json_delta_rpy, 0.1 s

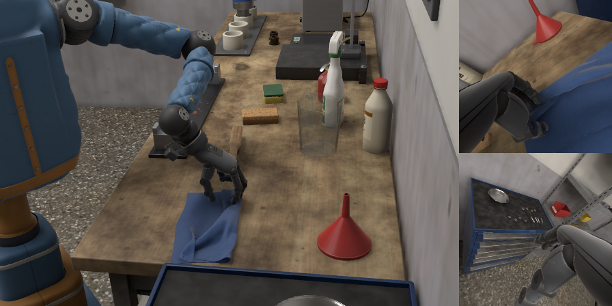R 431 -99 401, 0 0 -100, 100 0 0, 96, tips 17 -13 122, 29 106 123, 6 107 125, -18 107 121. L 420 405 22, 0 0 -100, -64 -77 0, 35, tips 17 -21 124, 26 -73 125, 6 -72 125, -13 -40 67. Camera 1445 -249 781, -74 49 -47, 57 82 -5

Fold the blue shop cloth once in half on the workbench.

{"left": {"position": {"x": 0.1, "y": 0.1, "z": -2.4}}}
